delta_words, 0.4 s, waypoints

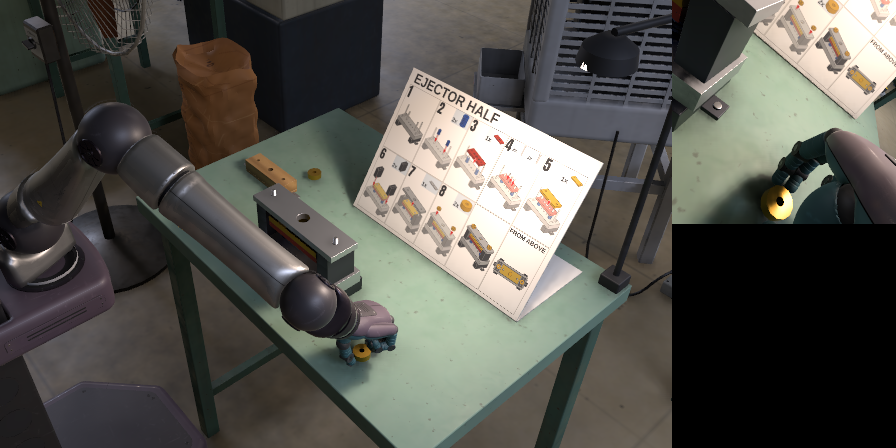R 43 902 762, 2 100 2, 76 -2 65, 33, tips 15 23 124, 23 70 125, 6 71 125, -10 40 66, -22 39 60. Base. Camera 918, 0 64 77, 100 0 0

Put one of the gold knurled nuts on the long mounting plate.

R down 1 close 12t500505500i500493500m500493500r500500499l500500500 B500500500
